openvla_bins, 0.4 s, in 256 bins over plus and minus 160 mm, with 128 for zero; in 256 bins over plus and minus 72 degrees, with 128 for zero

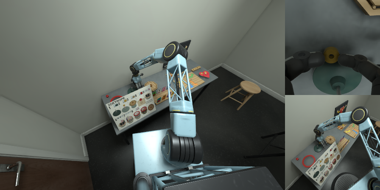R -68 -107 1171, 2 61 79, 60 63 -50, 21, tips 0 -25 158, 30 98 175, 0 19 160, -30 98 175. Camera 917, 0 -59 -81

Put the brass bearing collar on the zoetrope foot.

118 117 93 127 145 151 11 128 128 128 128 128 128 128 128 128 128 128 128
